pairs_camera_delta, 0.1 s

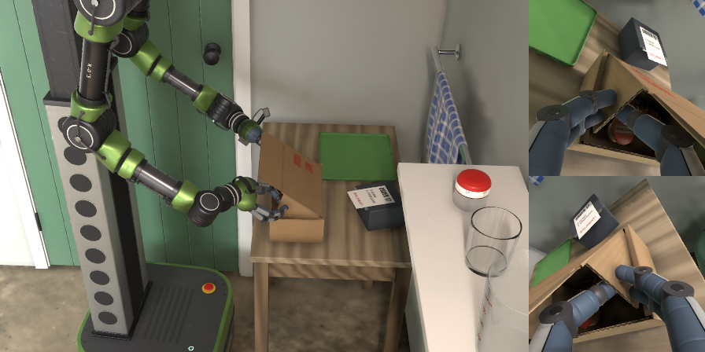R 44 78 1912, 83 28 49, -11 93 -35, 1, tips 0 -5 145, 12 7 146, -12 19 146. L 54 -60 2085, 80 59 11, 3 14 -99, 1, tips 0 3 144, 12 -9 146, -12 -20 146. Base. Camera 1357, 0 -79 -61

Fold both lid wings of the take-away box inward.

R: position x=+1 y=+0 z=+0 rotation rx=+0.1 ry=-0.2 rz=+0.0 grip=-1 thumb thumb_x=+0 thumb_y=+2 thumb_z=-2 index index_x=+0 index_y=-1 index_z=-1 middle middle_x=+0 middle_y=+0 middle_z=+0 | L: position x=+0 y=+0 z=+0 rotation rx=+0.0 ry=+0.0 rz=+0.1 grip=-1 thumb thumb_x=+0 thumb_y=-3 thumb_z=-1 index index_x=+0 index_y=+1 index_z=+0 middle middle_x=+0 middle_y=+1 middle_z=+0 | base forward=+0 left=+0 turn_left=+0.0
